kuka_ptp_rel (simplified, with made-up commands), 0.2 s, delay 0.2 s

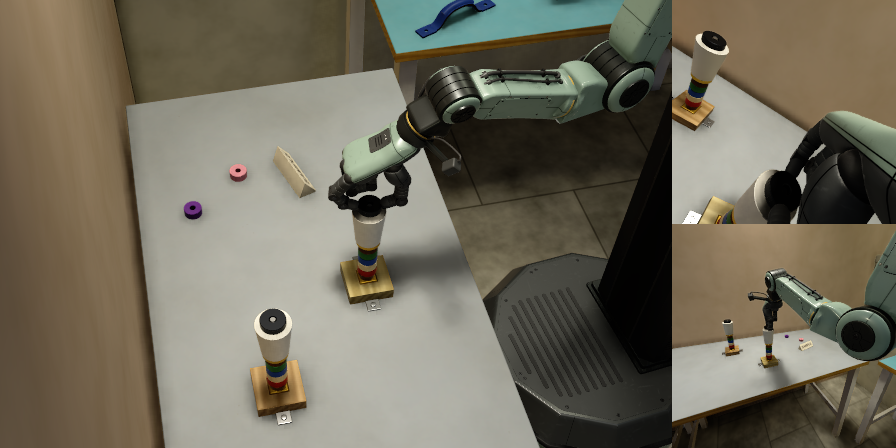R joints -8 9 103 -13 -77 21, 630 53 1010, 0 0 -100, 97 -23 0, 20, tips 22 29 129, 23 82 131, 8 54 76, -14 51 68. Torso joints 832. Camera 1012 1035 2228, -20 -61 -77, -95 30 1

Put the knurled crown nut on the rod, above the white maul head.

PTP_REL {A1 -3.24, A2 2.99, A3 -4.04, A4 -7.57, A5 -7.41, A6 16.44}
GRIP(4.3)
